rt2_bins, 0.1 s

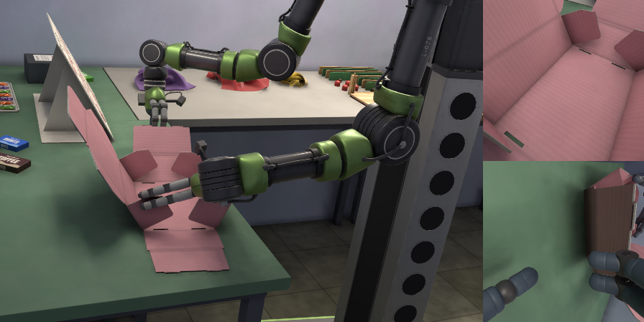R 480 -285 58, -1 82 -57, 0 57 82, 45, tips 0 -32 129, 12 30 130, -12 30 130. L 474 70 72, 41 -73 -54, -87 -49 0, 126, tips 0 102 128, 12 -99 131, -12 -103 128. Base. Camera 704 1233 650, -27 -88 -38, -96 24 13

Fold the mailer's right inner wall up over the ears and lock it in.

0 128 128 128 128 128 128 164 128 128 128 128 128 128 128 128 128 121 128 126 128 128 128 0 128 128 128 128 128 128 128 128 128 128 128 128
